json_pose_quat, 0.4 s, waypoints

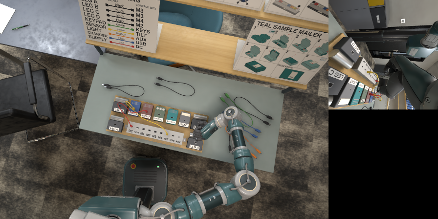R 410 -323 1039, 20 72 -66, -93 35 10, 12, tips 17 28 106, 17 66 108, 6 44 74, -10 41 65, -21 39 60. Base. Camera 329 -174 2155, 16 1 -99, 3 -100 -1
{"arm": {"position": [0.410, -0.323, 1.039], "rotation": [0.311, -0.503, 0.759, 0.271], "gripper": 0.012, "thumb": [0.017, 0.028, 0.106], "index": [0.017, 0.066, 0.108], "middle": [0.006, 0.044, 0.074], "ring": [-0.010, 0.041, 0.065], "little": [-0.021, 0.039, 0.060]}, "base": [0.000, 0.000, 0.000]}

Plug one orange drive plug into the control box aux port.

{"arm": {"position": [0.411, -0.322, 1.039], "rotation": [0.312, -0.504, 0.759, 0.271], "index": [0.017, 0.065, 0.108], "middle": [0.006, 0.044, 0.073], "little": [-0.021, 0.039, 0.059]}, "base": [-0.045, -0.073, -0.109]}
